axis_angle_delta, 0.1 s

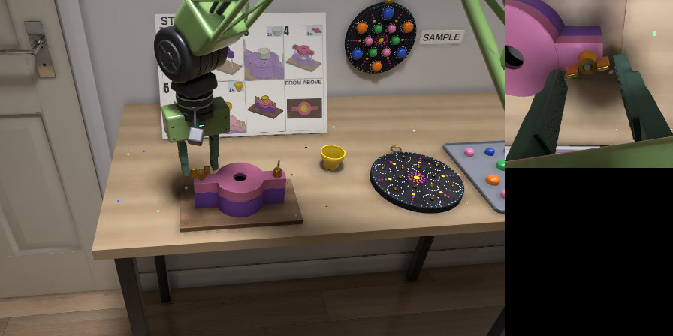R 803 143 94, -1 -1 -100, 27 96 -1, 46. Base. Camera 216 464 605, 63 -48 -60, -59 -81 3

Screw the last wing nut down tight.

position: 0.9 -1.4 0.2; rotation: 0.81 -0.59 -0.04 0.6
base: 0.0 0.0 0.0
